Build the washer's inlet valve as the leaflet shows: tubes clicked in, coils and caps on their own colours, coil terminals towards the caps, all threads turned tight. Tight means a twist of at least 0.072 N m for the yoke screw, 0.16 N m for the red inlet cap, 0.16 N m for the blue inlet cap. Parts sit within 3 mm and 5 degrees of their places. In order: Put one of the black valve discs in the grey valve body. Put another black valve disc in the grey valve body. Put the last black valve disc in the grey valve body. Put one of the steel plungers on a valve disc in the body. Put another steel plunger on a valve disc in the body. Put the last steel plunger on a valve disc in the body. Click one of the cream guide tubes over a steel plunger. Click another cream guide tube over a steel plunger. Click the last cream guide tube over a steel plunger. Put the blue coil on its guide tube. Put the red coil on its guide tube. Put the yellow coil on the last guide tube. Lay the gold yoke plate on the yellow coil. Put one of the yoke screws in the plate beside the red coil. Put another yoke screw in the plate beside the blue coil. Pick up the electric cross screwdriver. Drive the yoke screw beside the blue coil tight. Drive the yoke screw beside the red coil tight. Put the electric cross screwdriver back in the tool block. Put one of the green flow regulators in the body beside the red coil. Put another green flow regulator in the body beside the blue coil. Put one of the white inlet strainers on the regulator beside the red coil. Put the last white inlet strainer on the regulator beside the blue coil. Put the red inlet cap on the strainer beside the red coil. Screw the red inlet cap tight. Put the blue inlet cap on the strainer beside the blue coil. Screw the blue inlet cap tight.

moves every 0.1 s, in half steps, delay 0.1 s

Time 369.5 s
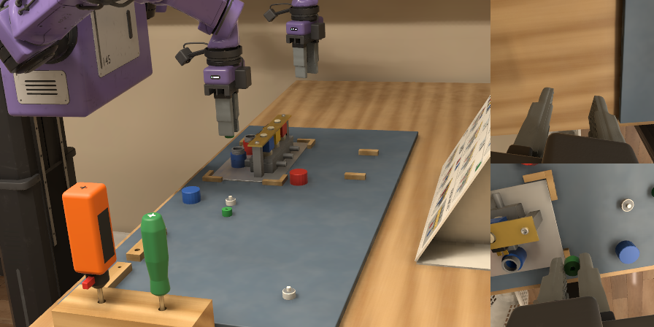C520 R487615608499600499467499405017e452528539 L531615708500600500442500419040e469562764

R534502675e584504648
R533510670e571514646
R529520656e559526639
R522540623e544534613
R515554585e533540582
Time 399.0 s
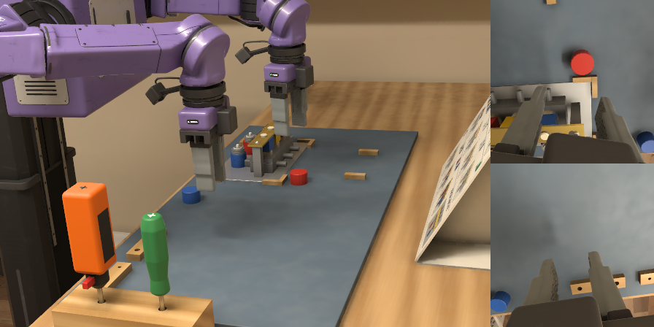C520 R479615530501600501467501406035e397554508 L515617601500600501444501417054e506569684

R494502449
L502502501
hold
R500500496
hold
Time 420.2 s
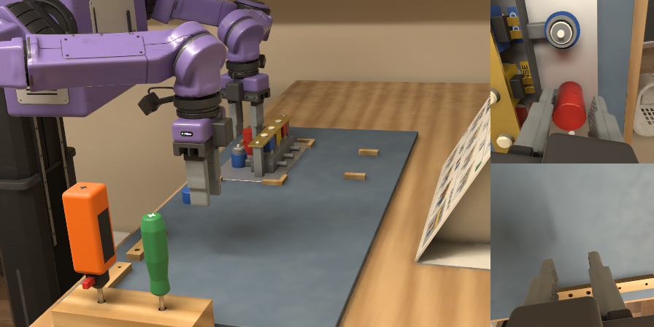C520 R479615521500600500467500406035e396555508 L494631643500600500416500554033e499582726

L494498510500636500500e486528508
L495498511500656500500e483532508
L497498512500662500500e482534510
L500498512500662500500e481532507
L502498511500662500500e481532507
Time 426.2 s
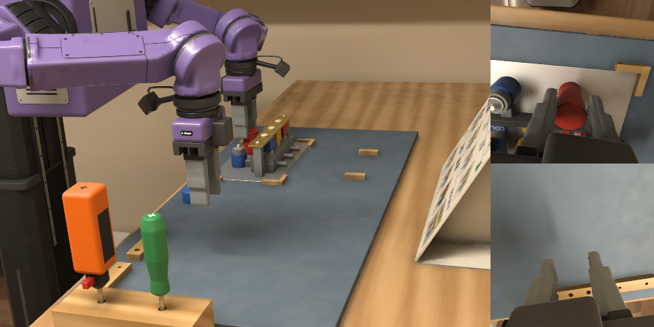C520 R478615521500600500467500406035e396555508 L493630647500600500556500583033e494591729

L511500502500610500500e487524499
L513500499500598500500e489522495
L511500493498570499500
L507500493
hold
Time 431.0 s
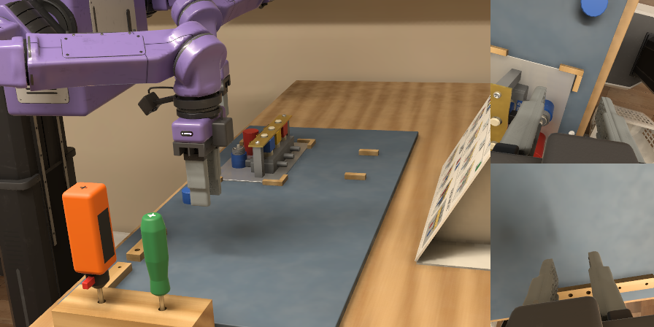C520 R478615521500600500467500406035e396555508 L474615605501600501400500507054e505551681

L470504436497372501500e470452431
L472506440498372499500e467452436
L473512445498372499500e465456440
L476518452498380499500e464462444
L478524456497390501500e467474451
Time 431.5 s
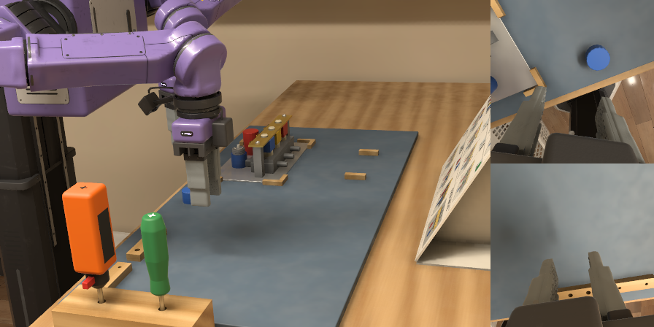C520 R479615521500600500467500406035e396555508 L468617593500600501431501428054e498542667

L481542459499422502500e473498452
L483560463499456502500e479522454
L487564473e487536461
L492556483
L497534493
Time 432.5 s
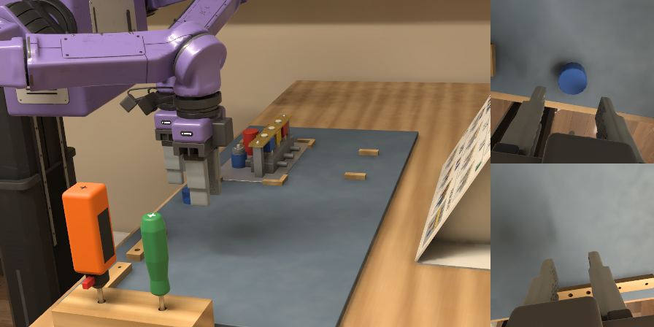C520 R478615521500600500467500406035e396555508 L464629585500600500467500406054e494546658

L522522495
L530536493
L529546495
L521544497498500499500e504530498
L510540499e502526497
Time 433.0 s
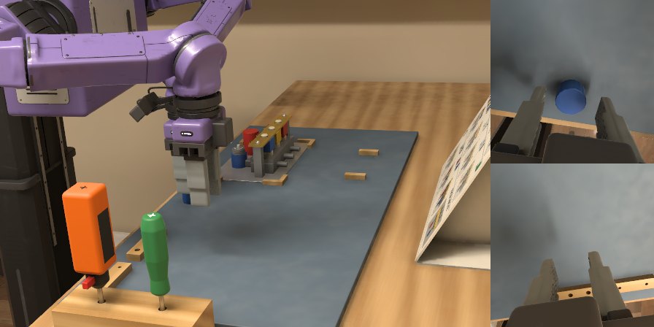C520 R479615521500600500467500406035e396555508 L469636584500600500467500406054e494550658

L503526499e501516498
L500512500500500500460e499508497
L499504502500500500460e502506501
L499500502500500500460e500500500
L500500500500500500490
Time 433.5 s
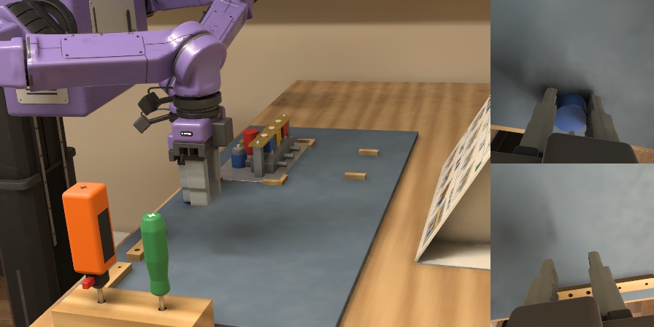C520 R479615521500600500467500406035e396555508 L469639584500600500467500406033e494552657

L500496500500500500490
L500480500500500500490
L501458503e504480509
L504424509e506458520
L507398519500502500500e509442534
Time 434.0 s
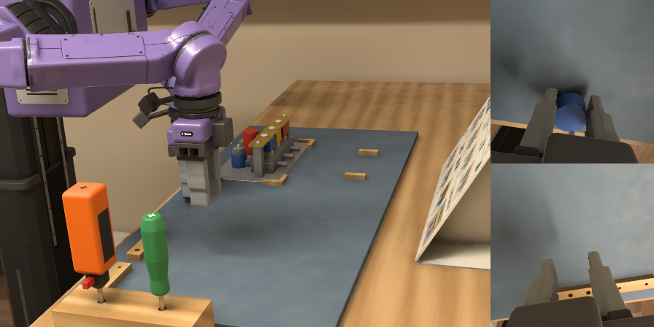C520 R479615521500600500467500406035e396555508 L469634584500600500467500406033e495549659

L512396529501518498500e514446545
L516412538501540498500
L518436547502572501500
L521454553502600501500e533512564
L525470561502618501500e538532571
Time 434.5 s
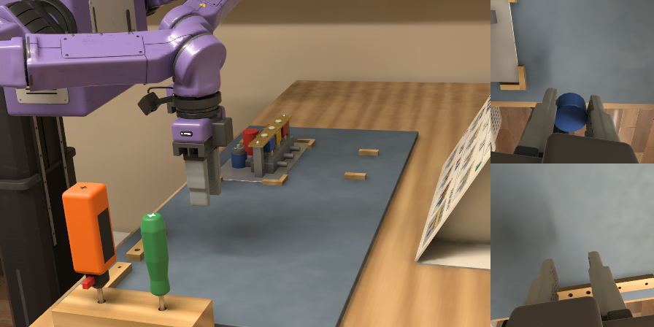C520 R478615521500600500467500406035e396555508 L472617591500600499440500420033e499542669

L527482569501628498500e537544576
L532492577501630498500e534548581
L532496580501630498500e531552586
L534500581503630499500e525552587
L534502581503630499500e519556586
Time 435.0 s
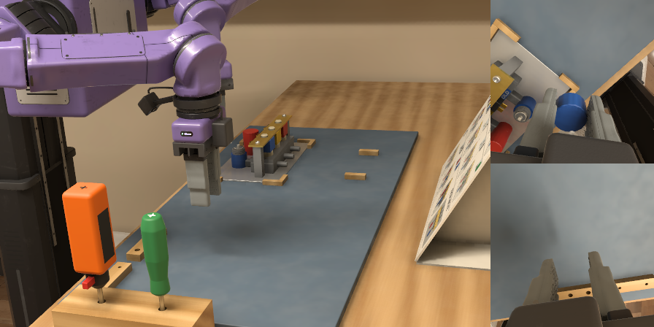C520 R479615521500600500467500406035e396555508 L477615604500600499401500486033e505549681

L532506577503630499500e513554581
Re498504499 L529508570503630499500e507558575
L524512563501626498500e502556568
L521516556501616498500e498560560
L520532551501582498500
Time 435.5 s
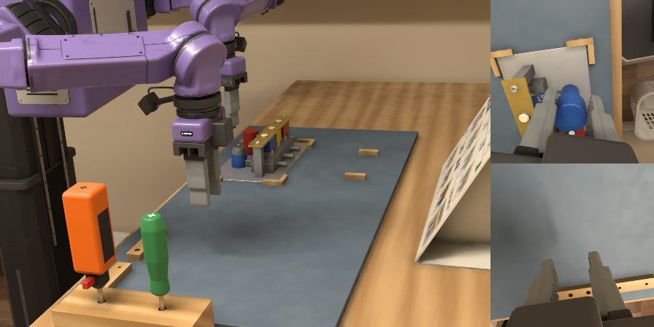C520 R479615521500600500467500406035e396555508 L484616619500600499432501573033e508563700

L519546545502546501500
L515552533
L507546519
L502530508
hold
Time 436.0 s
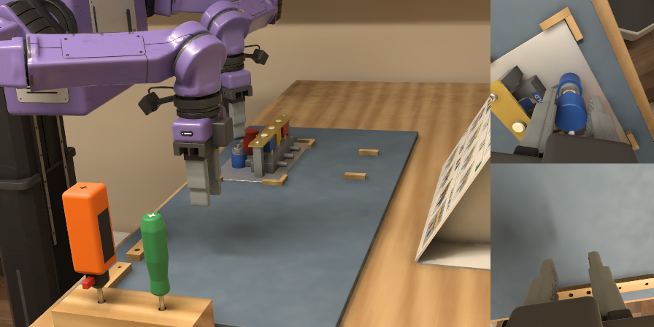C520 R479615521500600500467500406035e396555508 L487624625500600500448500586033e507570707

hold
L500500500
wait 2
L502506497
L503512495
L504518498e498516496
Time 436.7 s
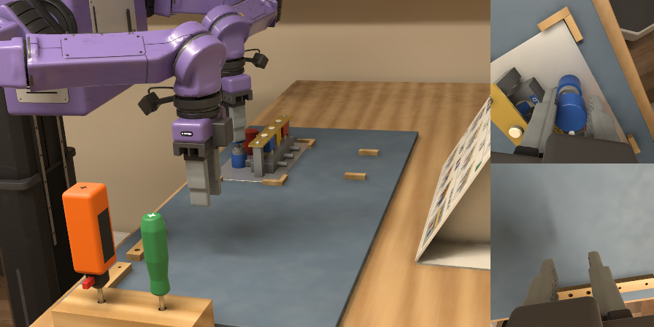C520 R478615521500600500467500406035e396555508 L487626625500600500448500586033e507571707

L503522499499500497500e497520501
L502522501e496522502
L500520500
L500514500
hold
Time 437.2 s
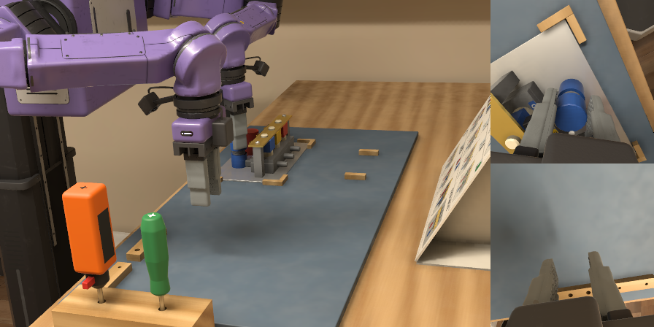C520 R479615521500600500467500406035e396555508 L487630625501600500448501586033e506575707

hold
hold
L499502502500550500500
L498502506500600500500e493526507
L498502511500642500500e489540514
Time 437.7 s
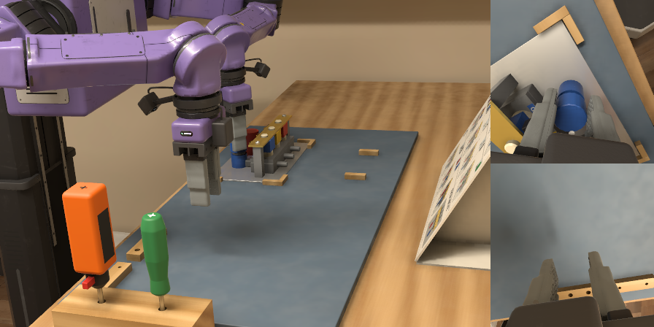C520 R478615521500600500467500406035e396555508 L487630625501600500465500594033e506575707

L500502512500658500500e486546515
L504502512500662500500e484544514
L505502510500664500500e484544511
L509502508500664500500e483544508
L510502506500664500500e482544505
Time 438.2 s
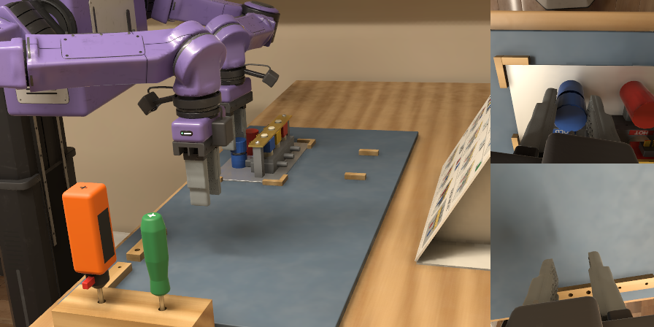C520 R478615521500600500467500406035e396555508 L487630627500600500559500581033e504582709

L512502503500664500500e482542503
L513500501501656498500e483540501
L510500499501614498500e487530499
L506500499501558498510
L499500497500476500507
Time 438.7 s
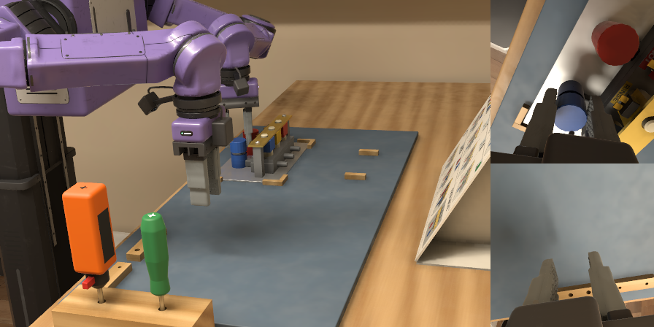C520 R479615521500600500467500406035e396555508 L489630628500600500600500492043e500591710

L494500498500410500500e512476500
L489500498500364500500
L488500497500346500500e515464498
L490500494500340500500e516462494
L492500490500338500500e514464492
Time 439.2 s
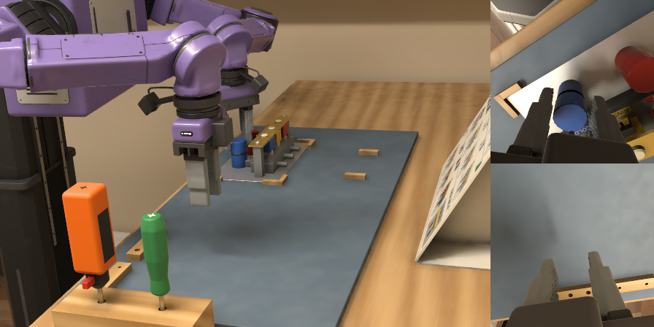C520 R479615521500600500467500406035e396555508 L488630628500600500582500557040e502586710

L495500490500338500500e515460491
L498498489498338499500e515456488
L500498488498338499500e514458490
L502500489500346500500e512462489
L503500492499388502500
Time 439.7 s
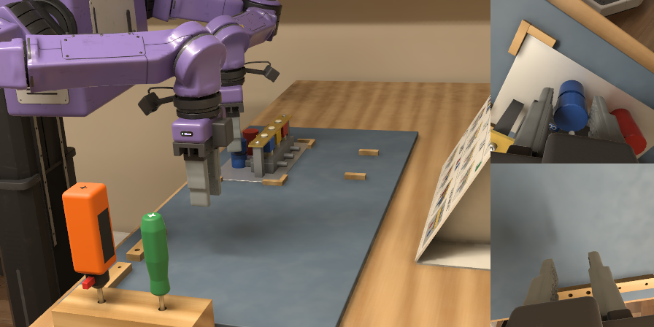C520 R478615521500600500467500406035e396555508 L487630625501600500475500597040e506577707

L500500496500444500460
L499500502500524500500e498508503
L498498506500592500500
L499498509500636500500e490536512
L501498510500656500500e487540513
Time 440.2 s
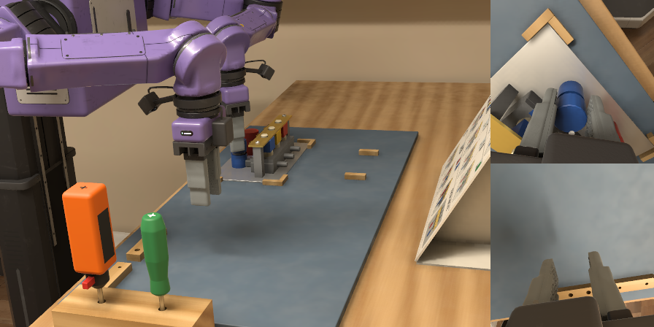C520 R479615521500600500467500406035e396555508 L487630626500600500486500599033e505577708

L504498512500662500500e485544512
L506498509501664498500e485542512
L509498508501664498500e485540509
L510498506501664498500e484540506
L512498503501662498500e485540502
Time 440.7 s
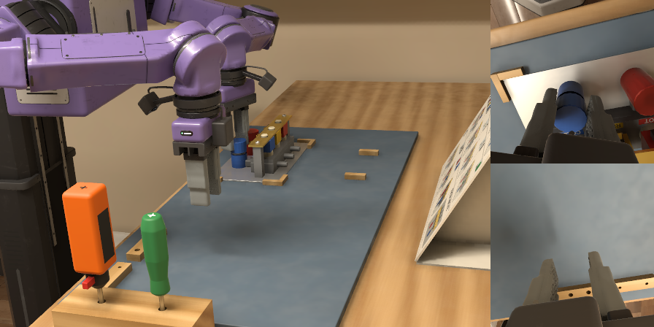C520 R479615521500600500467500406035e396555508 L488631628500600500583500556033e502586710

L513498501501654498500e484538499
L510498499501614498500
hold
hold
hold
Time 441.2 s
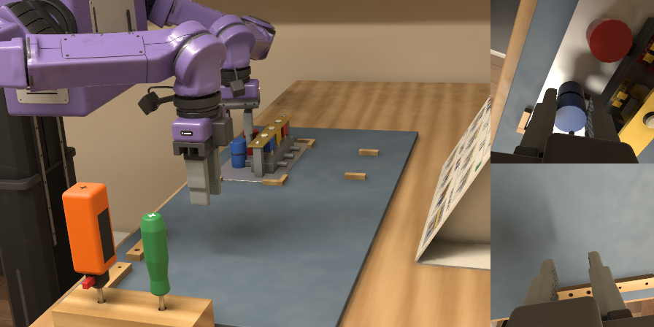C520 R479615521500600500467500406035e396555508 L489631628500600500599500488033e500591710

hold
hold
L497498498498450499510e506488499
L493498496498400499507e512474500
L490498496498358499500e516462501
L489500495500342500500e517460496
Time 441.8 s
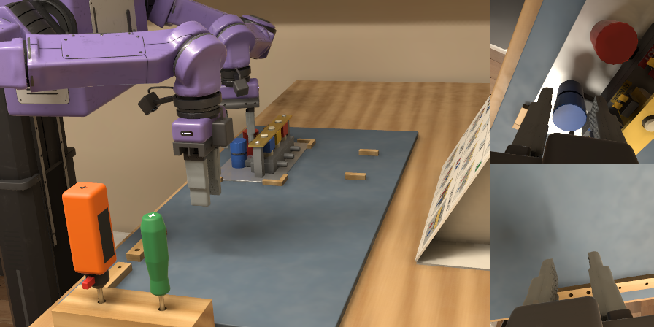C520 R479615521500600500467500406035e396555508 L489630628500600500599500517040e501588710

L490500494500340500500e517458492
L491500492500338500500e516460489
L495498490500338500500e516456489
L498498489500336500500e515458488
L500498488500338500500e513458487
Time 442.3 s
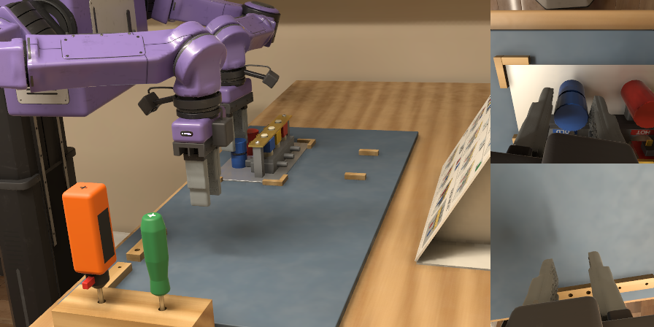C520 R478615521500600500467500406035e396555508 L487630627500600500540500592040e504582709

L502500489500346500500e512460489
L503500492500388500500e508472491
L500500496500444500460
L499500502500524500500
L498498506500592500500e493526507
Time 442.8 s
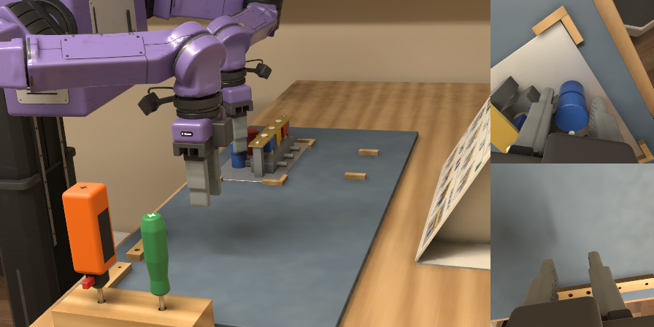C520 R478615521500600500467500406035e396555508 L487630625500600500451500587033e506575706

L499498509500636500500
L502498511500656500500e486544515
L505498510500662500500e486542515
L508498510500664500500e484544514
L509498508500664500500e484542511
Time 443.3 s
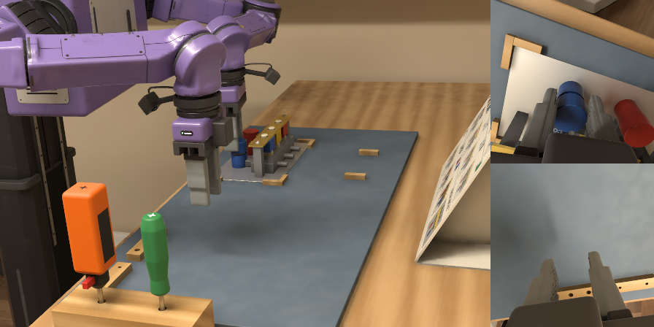C520 R479615521500600500467500406035e396555508 L487630627500600500529500596033e504581708

L511498505500664500500e484542506
L512498503500664500500e483542504
L512498500500656500500e484540499
L511498498500614500500
L505498496498558499510
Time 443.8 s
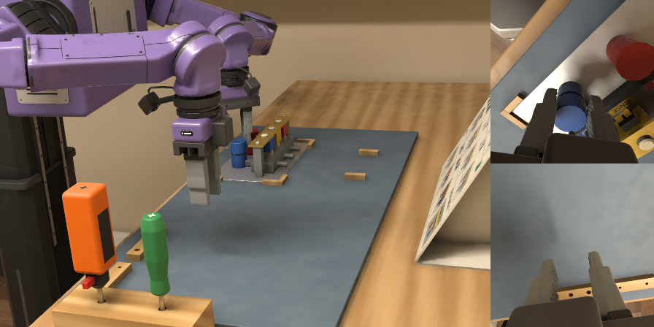C520 R479615521500600500467500406035e396555508 L489631628500600500600500506033e500590710

L499498497498476499507
L492498497500410500500e510476499
L489500498500364500500e514466500
L489500495500344500500e516462494
L490500494500338500500e516460494
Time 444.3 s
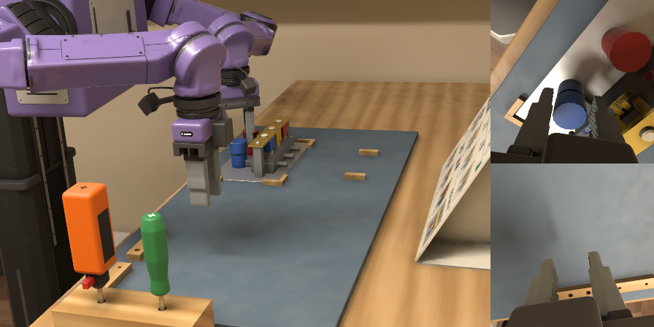C520 R479615521500600500467500406035e396555508 L488630628500600500593500537040e502586710

L492500490500338500500e517458492
L495498490500338500500e515460491
L498500489498338499500e515456491
L500498488498338499500e514458490
L502500489498346499500e512458489
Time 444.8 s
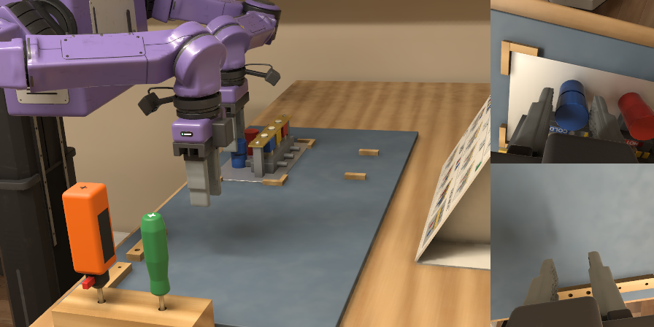C520 R479615521500600500467500406035e396555508 L487630626501600500508500600040e505578707

L503498492499386502500e507474493
L502500497499442502460
L499500502500524500500
L497500508500592500500e493524507
L499500509500638500500e489538510
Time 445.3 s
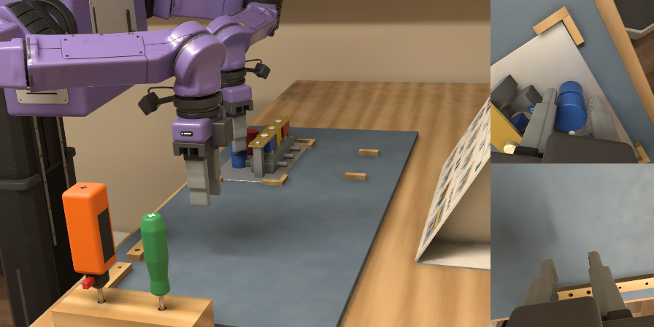C520 R478615521500600500467500406035e396555508 L487630625500600500459500591033e506576707

L502500511500656500500e487544513
L505500510500662500500e485544512
L508498510501664498500e485540512
L509498508501664498500e485540509
L511498505501664498500e484540506
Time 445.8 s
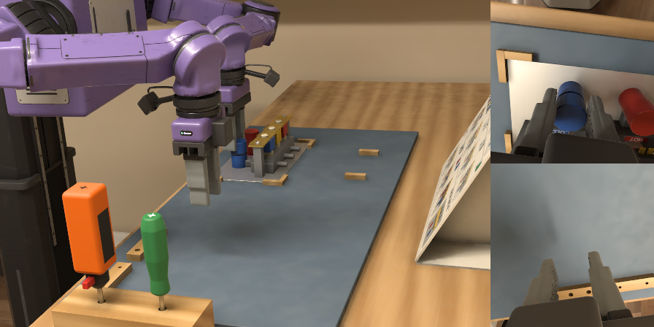C520 R478615521500600500467500406035e396555508 L487630627500600500559500581033e503584709

L512498503500664500500e483542501
L512498500500656500500e484540499
L511498498500614500500
L507498497498566499500
hold
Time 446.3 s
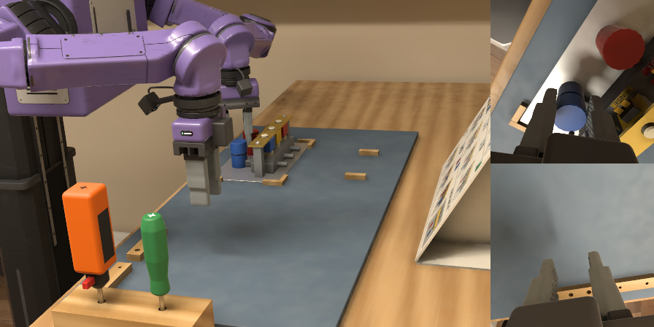C520 R479615521500600500467500406035e396555508 L489631628500600500600500494033e500591710

hold
hold
hold
L498498496498450499510
L493498496498400499507e512474500
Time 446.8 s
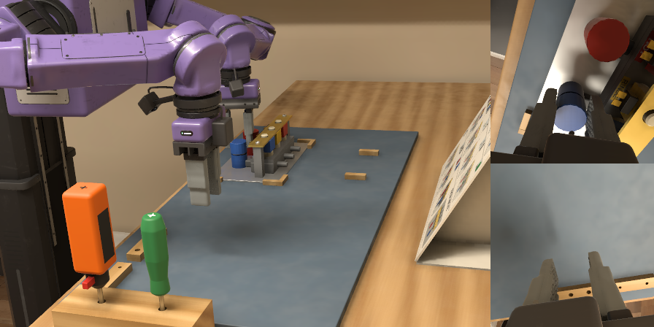C520 R479615521500600500467500406035e396555508 L489631628500600500599500488034e500591710

L489498495500358500500e515464498
L489500495500344500500e515464495
L490500494500340500500e516460494
L491500492500338500500e517456492
L495500490500336500500e515458491
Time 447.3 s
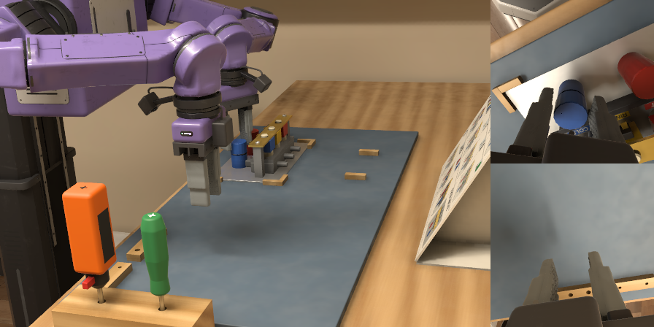C520 R478615521500600500467500406035e396555508 L488630627500600500568500573040e503583709

L496498488498336499500e515458488
L500498488498338499500e513458487
L502498489498346499500e512460489
L503500492499388502500e507472493
L502500497499444502460e502488497
